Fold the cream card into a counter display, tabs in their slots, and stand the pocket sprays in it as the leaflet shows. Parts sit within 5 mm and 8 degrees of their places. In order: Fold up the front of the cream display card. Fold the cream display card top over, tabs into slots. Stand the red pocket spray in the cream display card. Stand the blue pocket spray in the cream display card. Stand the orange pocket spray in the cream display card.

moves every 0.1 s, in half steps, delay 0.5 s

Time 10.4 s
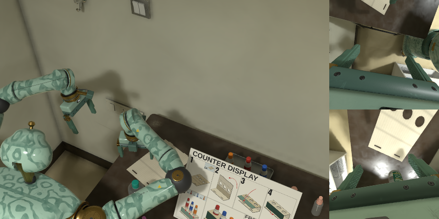C546 R460880545501600500596499471110e499837486 L408850567523597487452500413110e328821571

R521522512500588500500
R521522512500588500500
R521520512498588500500
R521520512498586500500
R521520512500584500500
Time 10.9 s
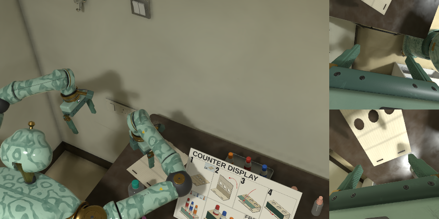C546 R466886548501600499541498409110e499844487 L408850567523597487452500413110e328821571

R519516510500576500500e498532502
R516512509500562500500
R511510506500542500500
R505506503500526500500
R502502500500514500500
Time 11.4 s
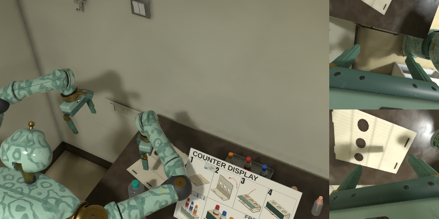C546 R473892552499600498453498412110e499852488 L408850567523597487452500413110e328821571

R500500500
hold
hold
R500498498
hold
